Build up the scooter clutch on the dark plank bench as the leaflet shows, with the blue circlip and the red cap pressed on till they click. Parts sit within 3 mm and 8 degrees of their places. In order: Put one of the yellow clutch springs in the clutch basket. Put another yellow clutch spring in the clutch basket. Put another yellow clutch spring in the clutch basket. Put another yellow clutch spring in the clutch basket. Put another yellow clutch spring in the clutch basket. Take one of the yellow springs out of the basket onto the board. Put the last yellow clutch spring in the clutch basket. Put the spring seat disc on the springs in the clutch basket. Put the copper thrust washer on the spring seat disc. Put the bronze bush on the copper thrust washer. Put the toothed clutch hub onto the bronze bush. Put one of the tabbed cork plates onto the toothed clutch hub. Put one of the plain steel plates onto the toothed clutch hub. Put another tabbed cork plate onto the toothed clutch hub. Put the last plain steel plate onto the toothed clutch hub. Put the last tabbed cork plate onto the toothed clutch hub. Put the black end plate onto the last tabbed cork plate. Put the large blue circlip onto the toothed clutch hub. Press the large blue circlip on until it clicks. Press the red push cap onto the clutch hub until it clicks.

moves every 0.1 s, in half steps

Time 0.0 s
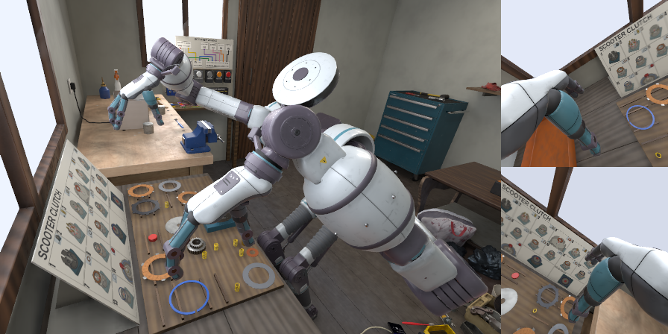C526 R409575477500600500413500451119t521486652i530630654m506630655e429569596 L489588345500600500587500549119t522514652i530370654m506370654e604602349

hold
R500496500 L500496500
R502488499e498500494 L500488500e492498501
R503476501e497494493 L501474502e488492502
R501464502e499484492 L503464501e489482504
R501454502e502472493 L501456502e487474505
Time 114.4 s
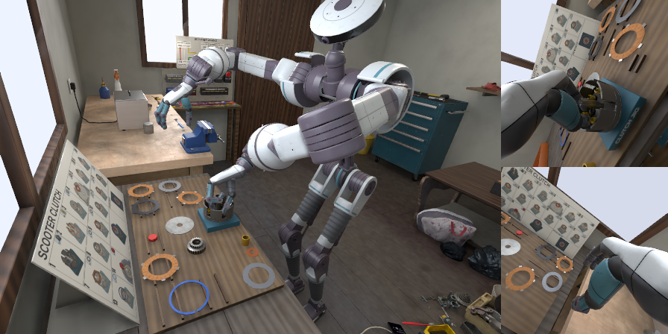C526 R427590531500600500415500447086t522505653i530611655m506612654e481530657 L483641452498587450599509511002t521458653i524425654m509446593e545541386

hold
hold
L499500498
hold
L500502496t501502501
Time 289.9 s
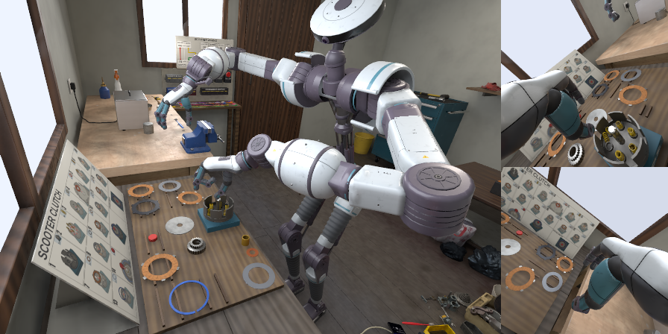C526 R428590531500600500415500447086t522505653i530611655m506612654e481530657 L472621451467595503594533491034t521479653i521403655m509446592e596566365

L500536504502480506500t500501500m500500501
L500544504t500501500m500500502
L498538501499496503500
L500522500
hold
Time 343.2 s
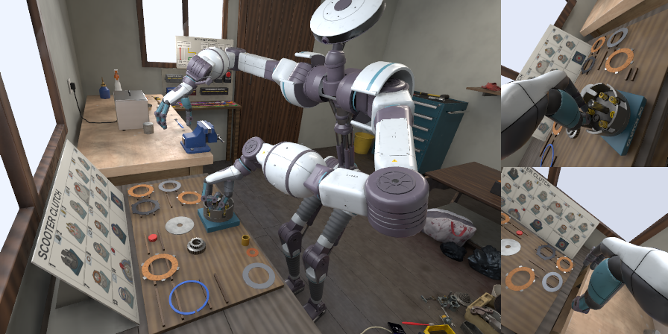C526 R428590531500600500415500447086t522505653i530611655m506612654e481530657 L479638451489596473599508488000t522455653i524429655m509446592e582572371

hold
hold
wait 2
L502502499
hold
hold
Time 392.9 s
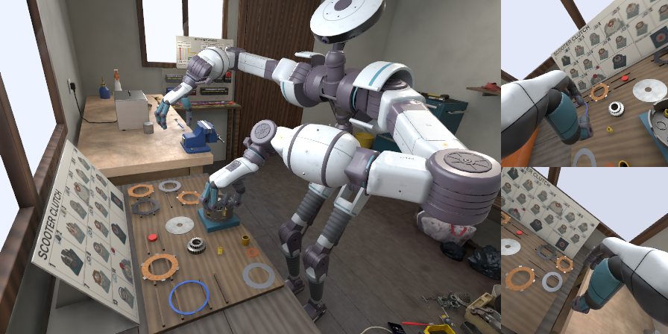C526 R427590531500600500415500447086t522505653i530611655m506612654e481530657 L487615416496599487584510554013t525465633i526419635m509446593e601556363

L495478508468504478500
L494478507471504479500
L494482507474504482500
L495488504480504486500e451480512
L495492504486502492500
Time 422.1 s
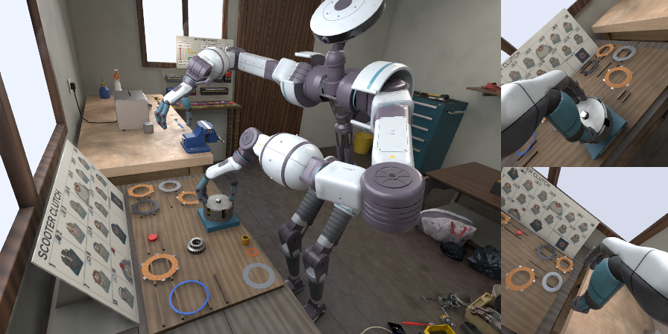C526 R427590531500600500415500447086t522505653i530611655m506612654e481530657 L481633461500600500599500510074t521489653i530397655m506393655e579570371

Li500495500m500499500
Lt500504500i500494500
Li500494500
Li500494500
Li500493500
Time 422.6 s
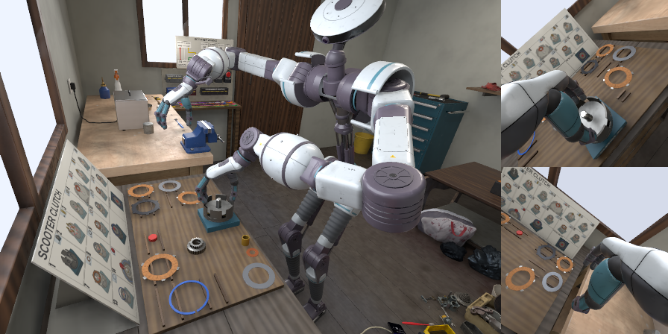C526 R428590531500600500415500447086t522505653i530611655m506612654e481530657 L481633461500600500599500510079t521492653i530395655m506392655e579570371

Li500493499
hold
Li500501500
Li500503500
L500498500t500499500m500502500
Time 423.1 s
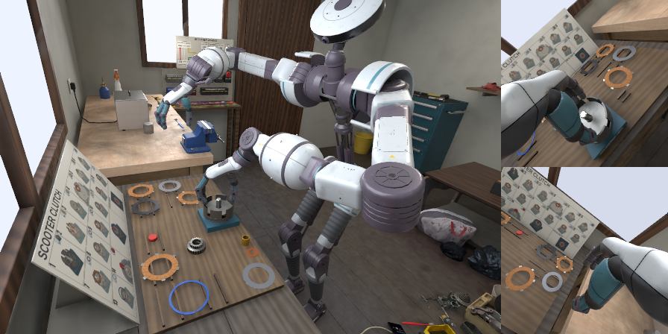C526 R427590531500600500415500447086t522505653i530611655m506612654e481530657 L481633461500600500599500510081t521493653i530391654m506392655e579570371

L502480499t500495500i500505500m500505500
L506464493t500492500i500508500m500509500
L523468470500498500500t500489500i500510500m500510500e535474480
L544486445500496500500t500489500i500511500m500511500e570476471
L560504426500496500500t500490500i500511500m500505500e599482467
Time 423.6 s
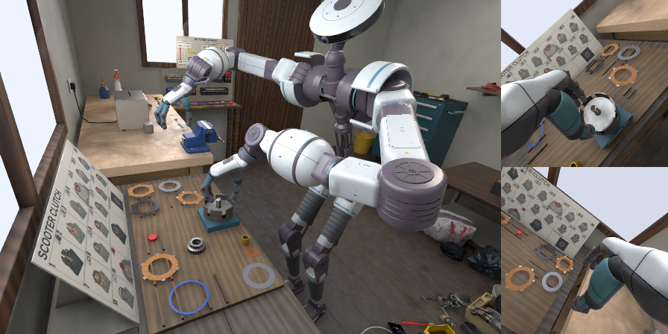C526 R427590531500600500415500447086t522505653i530611655m506612654e481530657 L486628453500600500599500512055t521480653i530404654m506406655e586566368

L566514420500496500500t500493500i500505500m500505500e611486471
L565520418502494499500t500498500i500504500m500503500e615488476
L563518419502494499500t500502500i500501500m500501500e615484482
L562520419500494500500t500496499i500505499m500502499e615482487
L562520421t500499500i500501500m500501500e610478493
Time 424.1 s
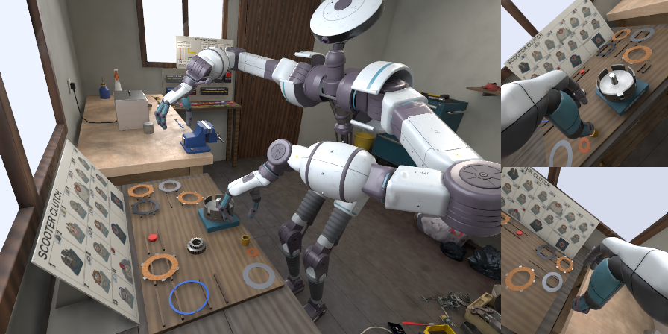C526 R427590531500600500415500447086t522505653i530611655m506612654e481530657 L503632433499600500599501516044t521475653i530411654m506409654e615562362

L558518427500496500500t500497500
L551516436500496500500t500493499i500503500m500503500
L537510452500496500500t499500500i500500501m500501500
L525508469t500502500i500499500m500499500
L511504485
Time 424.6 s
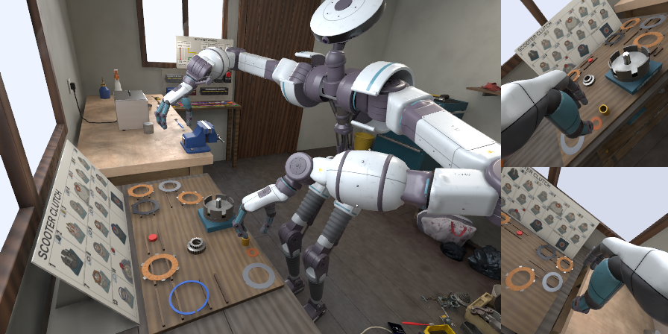C526 R428590531500600500415500447086t522505653i530611655m506612654e481530657 L513635420499600500598501519043t521473653i530410655m506410654e635558363

Li500499500m500499500
hold
hold
hold
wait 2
L500520500
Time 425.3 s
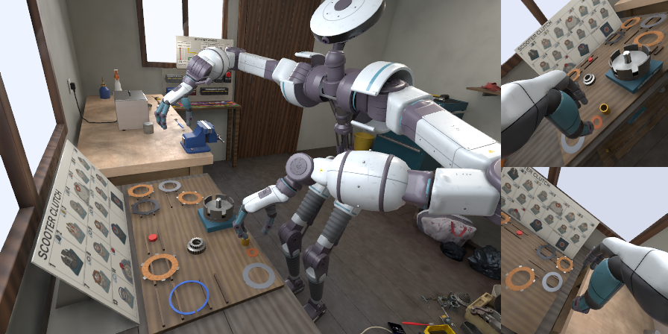C526 R427590531500600500415500447086t522505653i530611655m506612654e481530657 L513636420499600500598501519044t521474653i530410655m506410654e635558363

L497542499
L499562498
L498564501500500500500e486522503
L500556500
L500538500
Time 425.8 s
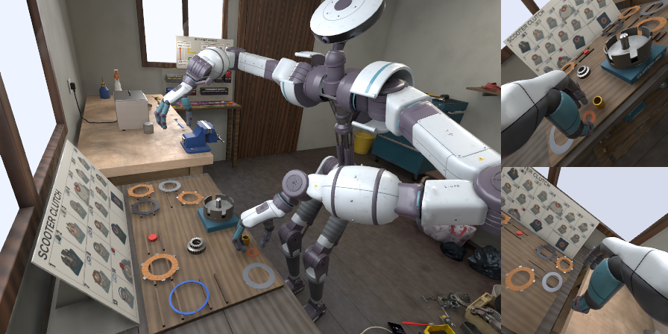C526 R427590531500600500415500447086t522505653i530611655m506612654e481530657 L513650420500600500598500519044t521474653i530410655m506410654e633563363

L503520501
hold
hold
hold
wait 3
L500502500
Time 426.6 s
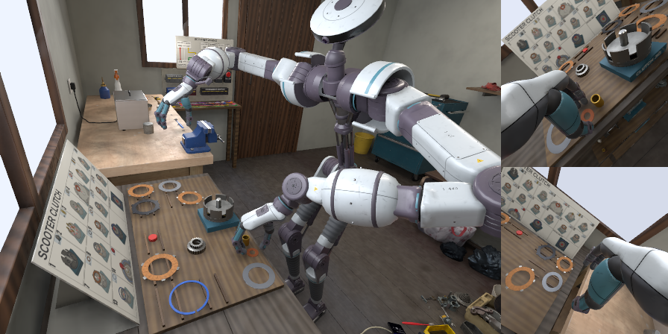C526 R427590531500600500415500447086t522505653i530611655m506612654e481530657 L513651420499600500598501519044t521474653i530410655m506410654e633564364

L499508498
L499512498
L500512500
L500512500
L500500500
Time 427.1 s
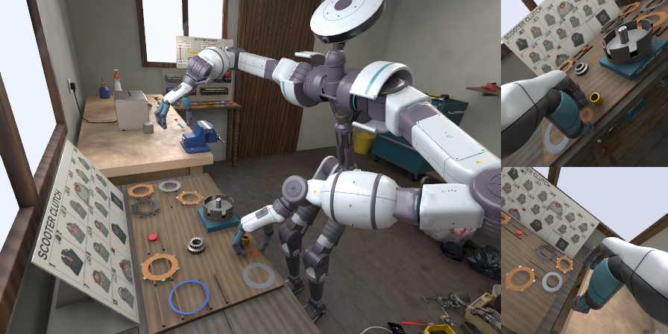C526 R427590531500600500415500447086t522505653i530611655m506612654e481530657 L513653419499600500598501519044t521474653i530410654m506410654e633565364

hold
hold
hold
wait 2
Lt500499500i500501500m500501500
Lt500496500i500505500m500504500
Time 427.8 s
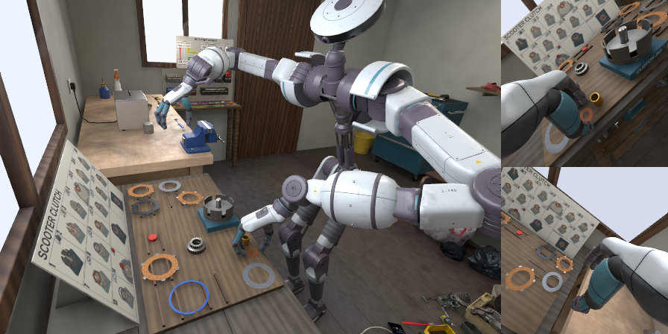C526 R427590531500600500415500447086t522505653i530611655m506612654e481530657 L513653419499600500598501519043t521474653i530410655m506410654e633565364

Lt500495500m500505500
Li500505500m500505500
Lt500496500i500505500m500505500
Lt500497500i500505500m500505500
Lt500497500i500506500m500505500
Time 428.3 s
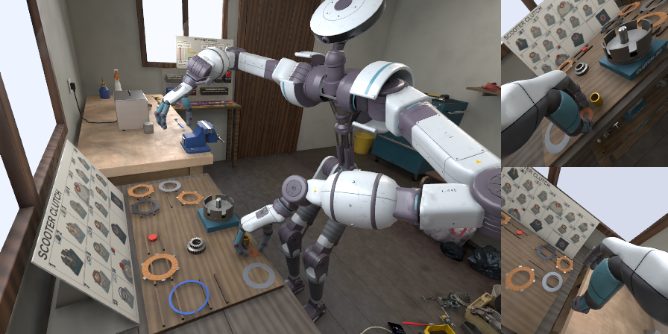C526 R427590531500600500415500447086t522505653i530611655m506612654e481530657 L513653419499600500598501519029t522468653i530418655m506418654e633565364

Lt500496500i500506500m500505500
Lt500496500i500506500m500505500
L500502500t500496500i500506500m500505500
Lt500496500i500506500m500505500
Lt500496500i500505500m500505500
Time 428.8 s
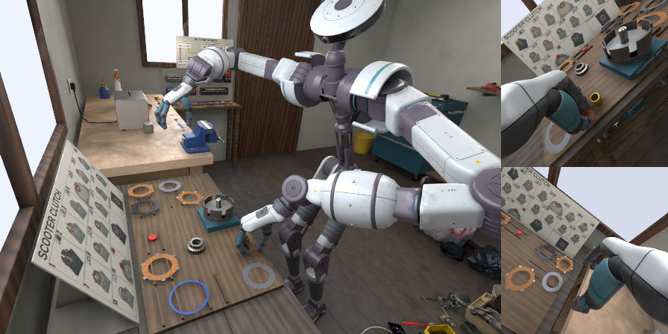C526 R427590531500600500415500447086t522505653i530611655m506612654e481530657 L513653419499600500598501519016t522463653i530427655m506426655e633565364

Lt500495500m500504500
Lt500497499i500502499m500501499
Lt500494498i500504498m500502498
Lt500492498i500505498
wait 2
L500494500
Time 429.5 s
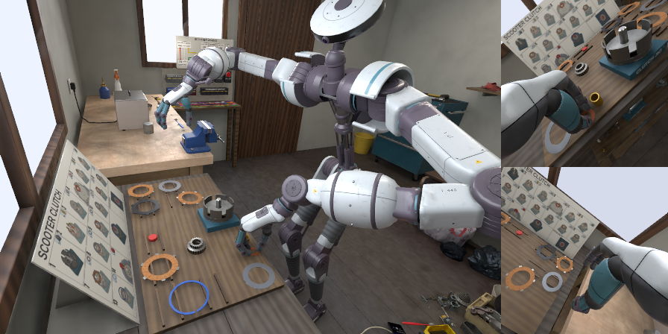C526 R428590531500600500415500447086t522505653i530611655m506612654e481530657 L513653420499600500598500519014t522462653i530429655m506426654e633565364

L500484500
L500470500
L498462501
L495452504
L490444512
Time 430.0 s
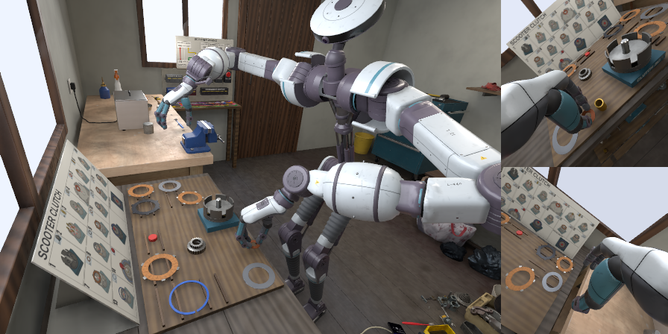C526 R428590531500600500415500447086t522505653i530611655m506612654e481530657 L512644420499600500598501519014t521462653i530429655m506426654e634562363

L477446530
L464456546e438498495
L449462562e411508497
L441464571e394512501
L438466581e383516508
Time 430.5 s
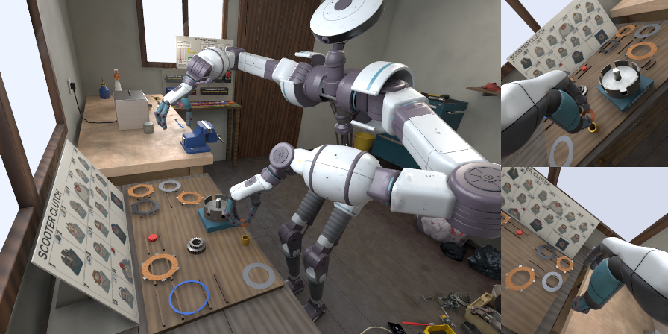C526 R427590531500600500415500447086t522505653i530611655m506612654e481530657 L501633434499600500598501519014t521462653i530429655m506426654e618563362

L437464581e379514513
L435462582e377512520
L435464582e378512527
L440464578498500501500e385504528
L447472569e398502530
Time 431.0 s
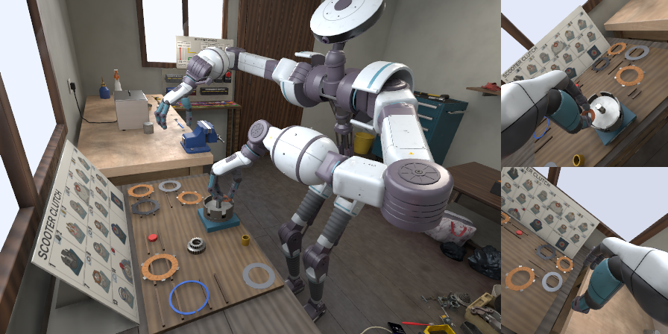C526 R427590531500600500415500447086t522505653i530611655m506612654e481530657 L487625453500600500598500519014t521462653i530429655m506426654e587565367

L461478551e426500526
L474484533e453500518
L489492515
hold
L500500500
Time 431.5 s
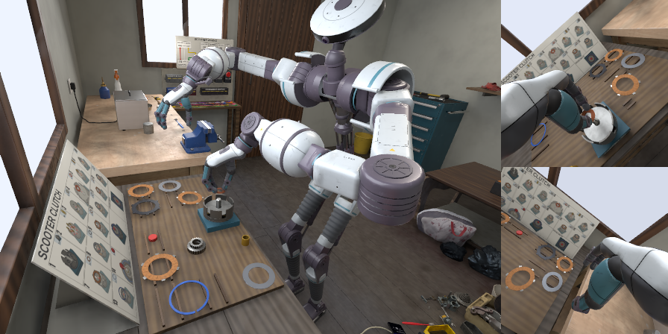C526 R428590531500600500415500447086t522505653i530611655m506612654e481530657 L481621460500600499598501519014t521462653i530429655m506426654e576565371

hold
hold
hold
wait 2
L498516494506500500500
L494532489510500498500
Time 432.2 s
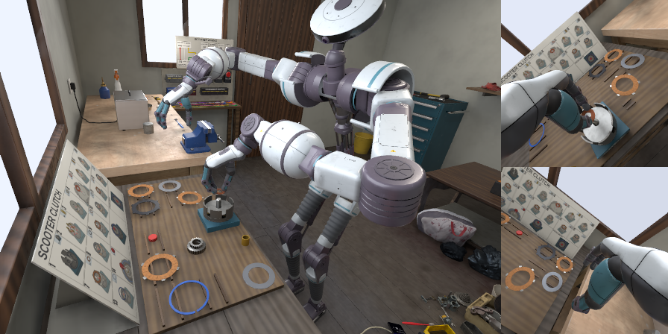C526 R427590531500600500415500447086t522505653i530611655m506612654e481530657 L480623460500600502598500519014t521462653i530429655m506426654e577566371

L495538491
L498530494
L500516500
L500506500
hold
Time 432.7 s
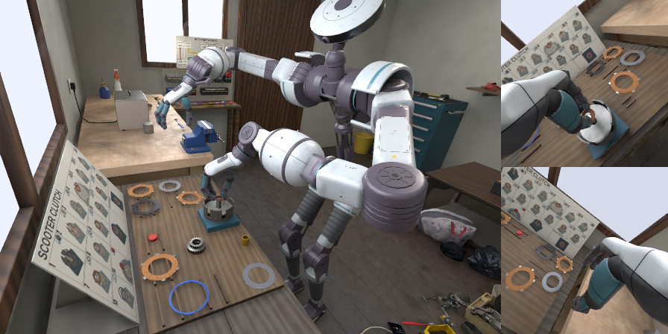C526 R427590531500600500415500447086t522505653i530611655m506612654e481530657 L480628459500600504598499519014t521462653i530429655m506426654e579570371

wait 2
L500502500
L500504500
L500508500
L500512500
L500514500e500500500
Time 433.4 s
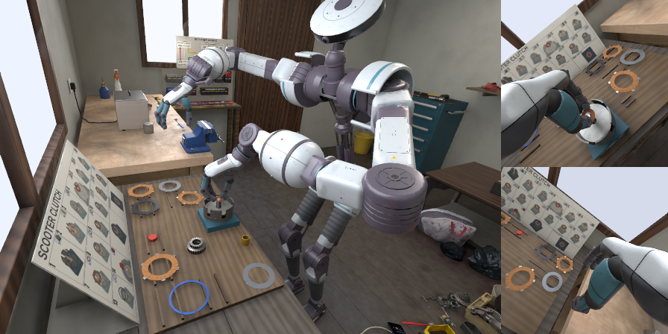C526 R427590531500600500415500447086t522505653i530611655m506612654e481530657 L480630459500600504598499519014t521462653i530429655m506426654e579571371

L500512500
L500510500
L500512500
L500514500
L500516500
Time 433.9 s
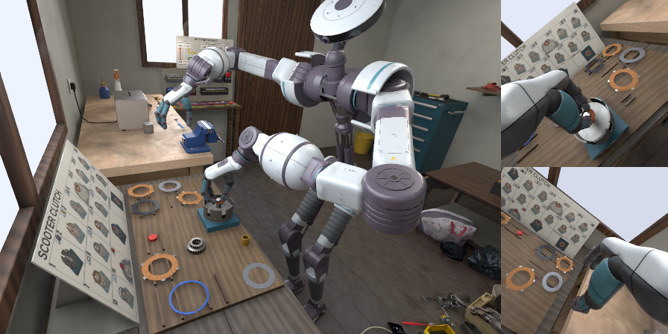C526 R428590531500600500415500447086t522505653i530611655m506612654e481530657 L480632459500600504598499519015t521462653i530429655m506426654e580571372

L499518498
L497498499
hold
hold
hold
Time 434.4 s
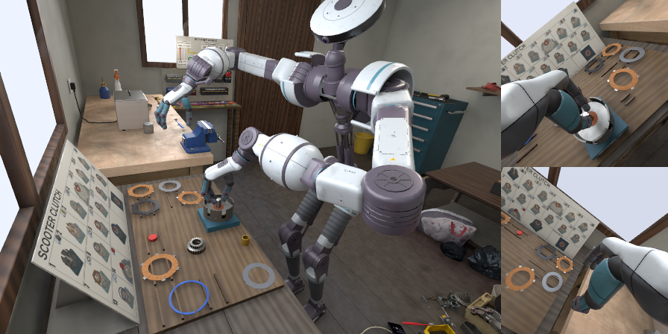C526 R427590531500600500415500447086t522505653i530611655m506612654e481530657 L480632459500600504598499519013t521463654i530431654m506428653e580572372

hold
hold
L497488499
L499478498
L497476499t501491498i500504499m500502500
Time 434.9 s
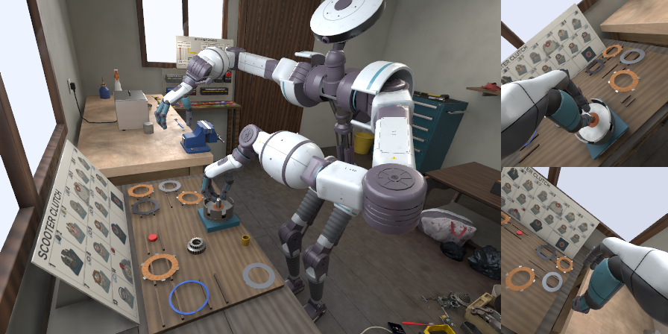C526 R427590531500600500415500447086t522505653i530611655m506612654e481530657 L480630459500600504598499519005t522456652i530433653m506428653e580571371

L499484498t500497499i500501500
L500492500t500499500
Lt499503502i500495502m500500501
Lt500500501
Li500499500
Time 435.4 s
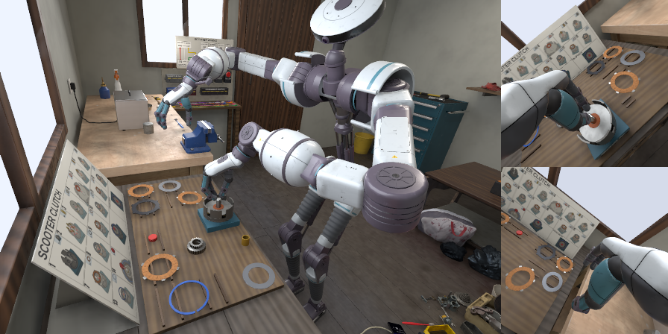C526 R427590531500600500415500447086t522505653i530611655m506612654e481530657 L480628459500600504598499519005t522455653i530431655m506430654e579570371

Li500499500
L500502500t500499500
L500504500
L500508500
L500510500
L500512500
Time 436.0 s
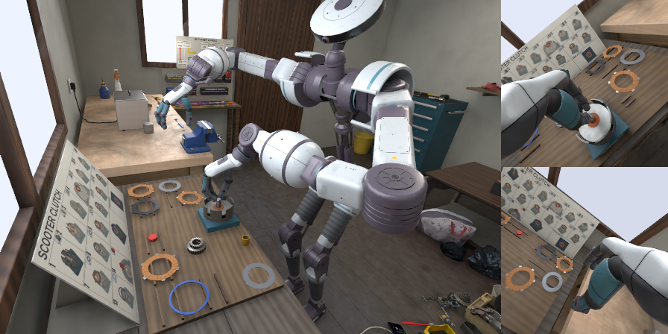C526 R427590531500600500415500447086t522505653i530611655m506612654e481530657 L480630459500600504598499519004t522454653i530430655m506430654e580571371

L499512498
L499514498
L499518498
L499500498t500501501
Lt500501501
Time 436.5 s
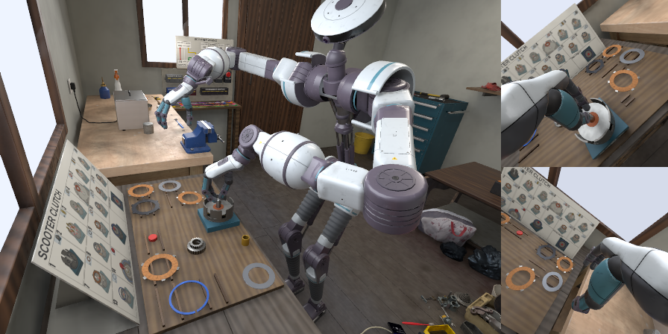C526 R428590531500600500415500447086t522505653i530611655m506612654e481530657 L480630459500600504598499519003t522453653i530430655m506430654e580571372

Lt500502501
hold
hold
L500502500
L500498500
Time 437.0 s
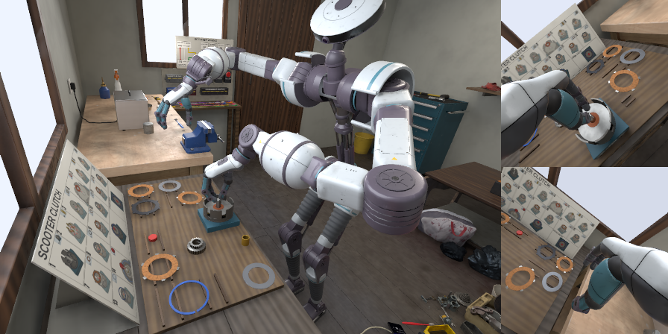C526 R428590531500600500415500447086t522505653i530611655m506612654e481530657 L480630459500600504598499519004t522454653i530430655m506430654e580571371

L500490500t499501500
L500488500
L500490500
Lt500499500
hold
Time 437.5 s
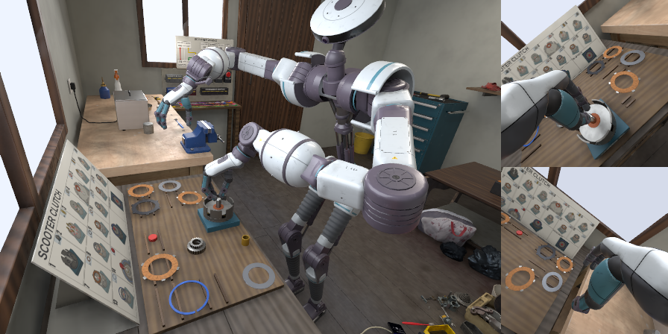C526 R428590531500600500415500447086t522505653i530611655m506612654e481530657 L480628459500600504598499519005t521455653i530430655m506430654e580571371

hold
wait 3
L500502500
L501504502
L501508502
L500510500
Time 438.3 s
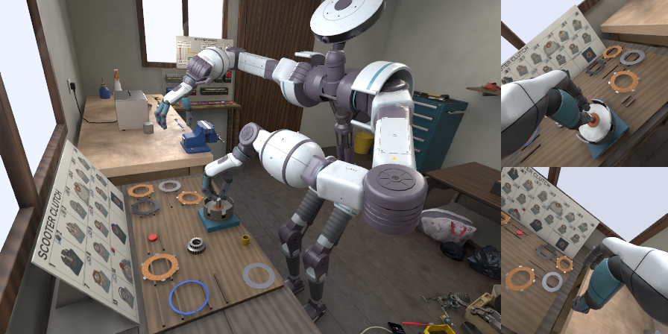C526 R427590531500600500415500447086t522505653i530611655m506612654e481530657 L480629459500600504598499519004t521454653i530430655m506430654e580571371

L500512500
L500512500
L500514500
L500518500t501501500
L500500500
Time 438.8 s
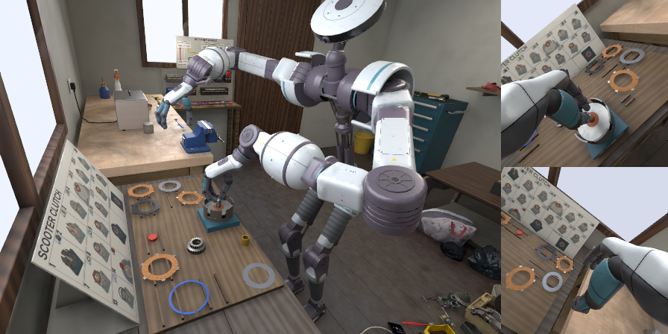C526 R428590531500600500415500447086t522505653i530611655m506612654e481530657 L480630459500600504598499519003t521453653i530430655m506430654e580572372

hold
hold
hold
hold
hold
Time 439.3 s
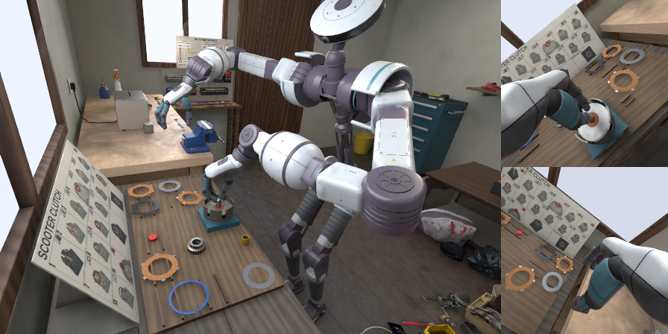C526 R427590531500600500415500447086t522505653i530611655m506612654e481530657 L480630459500600504598499519004t521454653i530430655m506430654e580572372

L499494498
L499488498
L500488500
hold
hold
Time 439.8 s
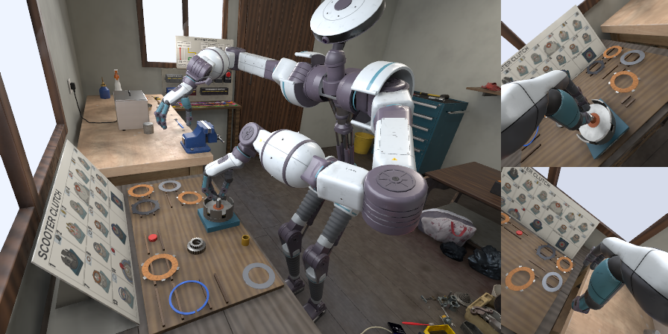C526 R427590531500600500415500447086t522505653i530611655m506612654e481530657 L480629459500600504598499519004t522454653i530430655m506430654e580571371

hold
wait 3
L497502499
L497502497
L496506495
L497510497
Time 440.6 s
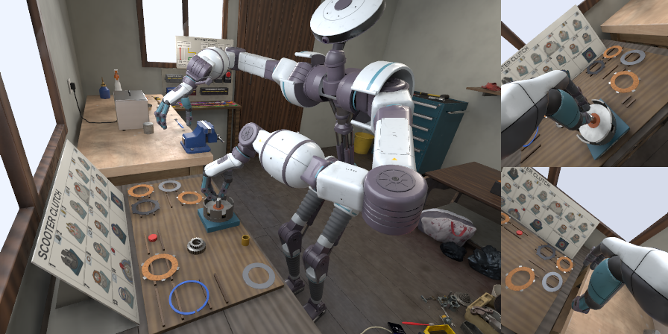C526 R427590531500600500415500447086t522505653i530611655m506612654e481530657 L480629459500600504598499519004t522454653i530430655m506430654e580572371

L500512500
L500512500
L500514500
L500500500
hold
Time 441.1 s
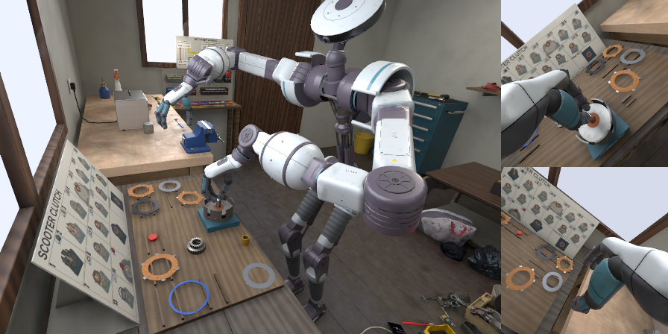C526 R428590531500600500415500447086t522505653i530611655m506612654e481530657 L480630459500600504598499519003t521453653i530430655m506430654e580572372

Lt500501501
hold
hold
hold
hold
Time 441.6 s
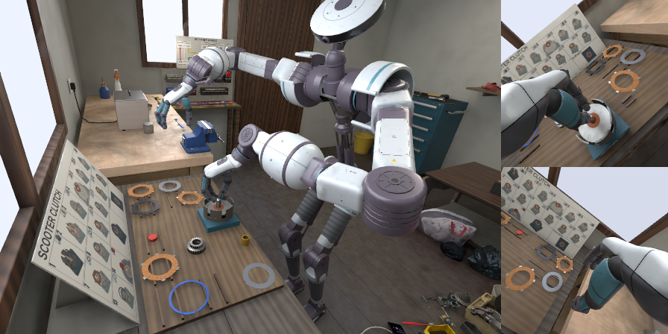C526 R428590531500600500415500447086t522505653i530611655m506612654e481530657 L480630459500600504598499519004t522454654i530430655m506430654e580573372

L499496498
L499490498
Lt500501499
hold
hold
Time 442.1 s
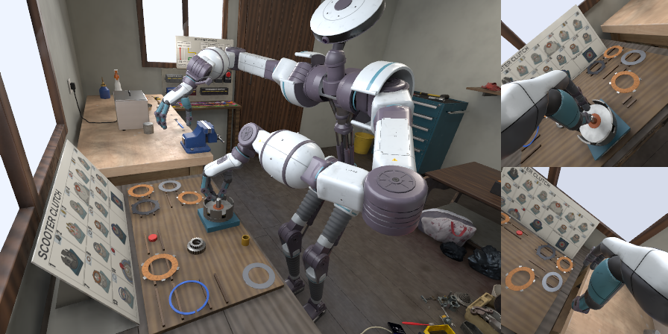C526 R427590531500600500415500447086t522505653i530611655m506612654e481530657 L480629459500600504598499519004t522454653i530430655m506430654e580572372

hold
Lt500500501
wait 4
L501500502
L501502504
L501506504
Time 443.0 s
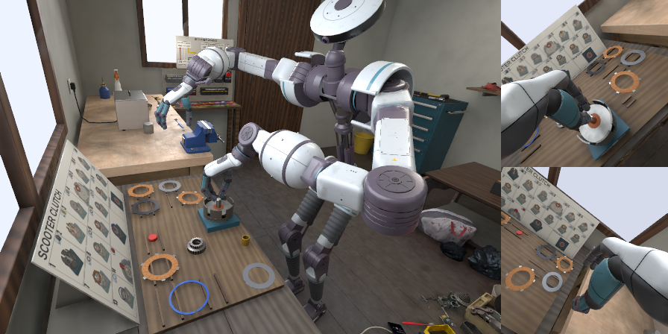C526 R427590531500600500415500447086t522505653i530611655m506612654e481530657 L480629459500600504598499519005t521455654i530430655m506430654e580572372

L501510502
L500512500
L500512500
L500514500
L500500500
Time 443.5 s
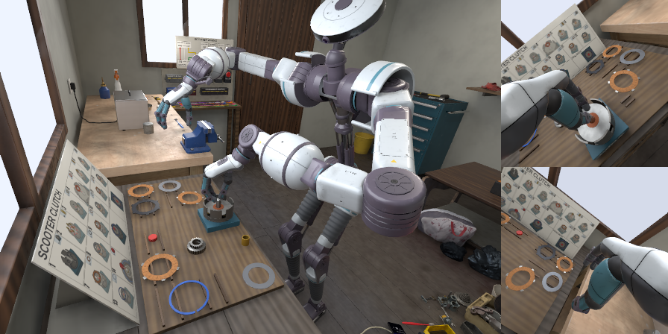C526 R428590531500600500415500447086t522505653i530611655m506612654e481530657 L480630459500600504598499519004t521454653i530430655m506430654e580573372

hold
Lt500501500
hold
hold
hold
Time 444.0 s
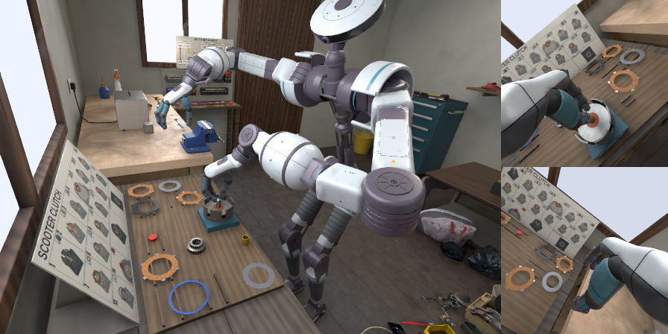C526 R427590531500600500415500447086t522505653i530611655m506612654e481530657 L480630459500600504598499519004t521454653i530430655m506430654e580573372

L499500498
L499494498
L499490498
L498490501
hold
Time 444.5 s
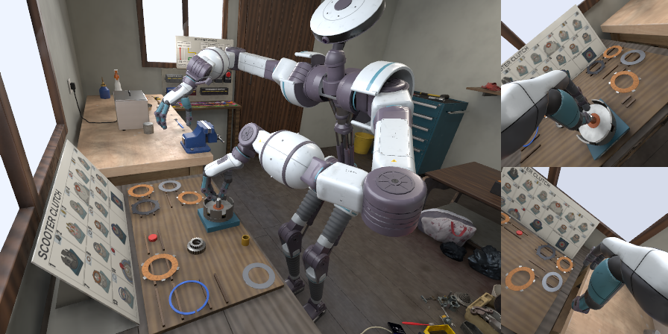C526 R427590531500600500415500447086t522505653i530611655m506612654e481530657 L480629459500600504598499519004t521454653i530430655m506430654e580573372

hold
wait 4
L501502497
L503504497
L502506495
L501508497
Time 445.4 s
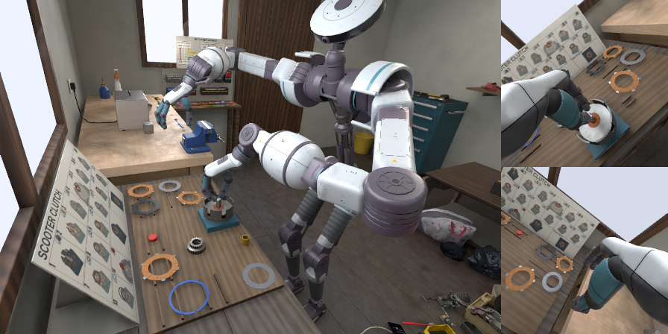C526 R427590531500600500415500447086t522505653i530611655m506612654e481530657 L480629459500600504598499519004t521454653i530430655m506430654e581573372

L500510500
L500512500
L500514500
L500516500
L500500500
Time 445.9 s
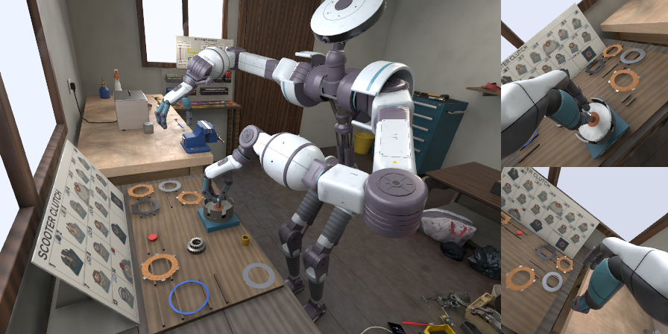C526 R428590531500600500415500447086t522505653i530611655m506612654e481530657 L480631459500600504598499519003t520453653i530430655m506430654e581574372

Lt501501501
hold
hold
Lt501501500
hold
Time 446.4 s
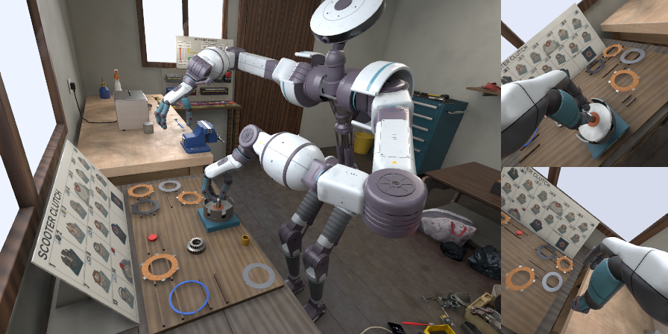C526 R428590531500600500415500447086t522505653i530611655m506612654e481530657 L480630459500600504598499519004t521454653i530430655m506430654e581574372

L499500498
L497492499t501501500
L498488501
hold
hold
